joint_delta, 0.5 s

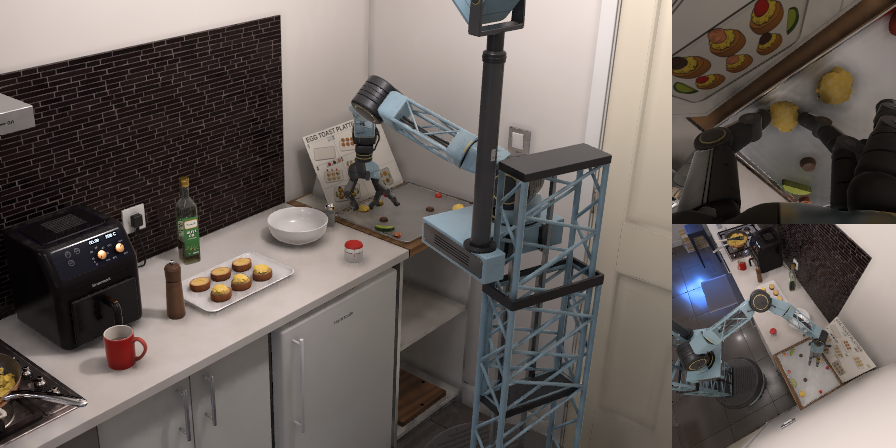R joints -30 69 -47 80 55 55 76, 846 35 30, 1 0 -100, -30 -95 0, 36, tips 0 -30 176, 30 119 162, 0 29 178, -30 119 162. Torso joints 654. Camera -1778 1578 1354, 80 -43 -42, -48 -88 0

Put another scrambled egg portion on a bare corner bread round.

R491480494516491505501485t500504499i500491506m500495498r500496503
